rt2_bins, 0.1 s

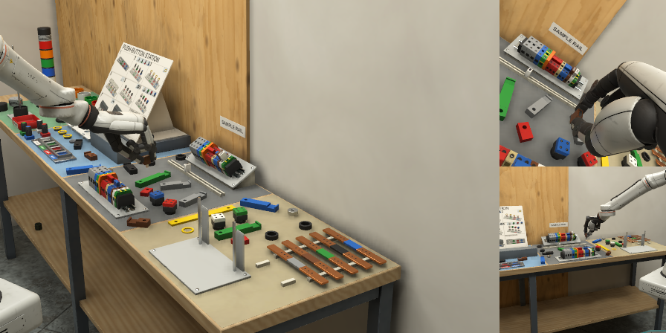R 662 50 907, 30 -13 -95, 85 -41 32, 0, tips 30 74 170, 31 109 181, 9 62 105, -14 57 94, -30 56 85. Base. Camera -608 -1182 1532, 77 53 -34, 56 -83 0

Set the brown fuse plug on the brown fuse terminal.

0 115 137 125 128 128 128 255 128 128 128 128 128 128 128 128 128 128 128 128 128 128 128 128 128 128
